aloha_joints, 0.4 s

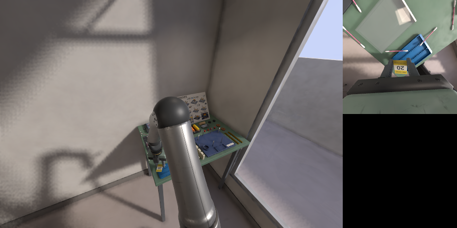R joints -1 28 0 120 -8 37 42, 459 -9 45, -8 -8 -99, -57 -82 11, 37. Torso joints 536. Base. Camera 14 113 720, 77 -35 -53, -41 -91 0
[-0.025, 0.494, -0.004, 2.091, -0.134, 0.638, 0.741, 0.33, 0.536, 0.000, 0.000, 0.000]

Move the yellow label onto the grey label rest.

[0.024, 0.513, -0.060, 2.037, 0.018, 0.664, 0.923, 0.31, 0.536, 0.000, 0.000, 0.000]
